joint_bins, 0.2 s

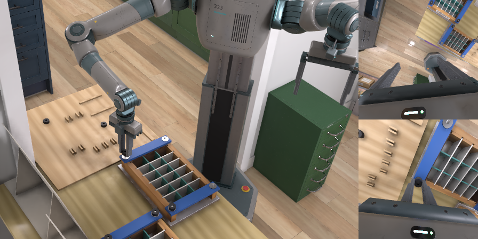R joints 66 50 -91 106 69 -76 -101, 543 -281 965, 0 0 -100, 34 94 0, 25. L joints 138 48 -120 92 -60 97 -143, 576 359 1454, 0 0 -100, 0 -100 0, 128. Torso joints 925. Base. Camera 1837 224 2320, -74 -17 -65, -28 96 7

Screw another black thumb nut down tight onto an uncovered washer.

127 129 128 127 129 131 124 1 128 128 128 128 128 128 128 255 128 128 128 128
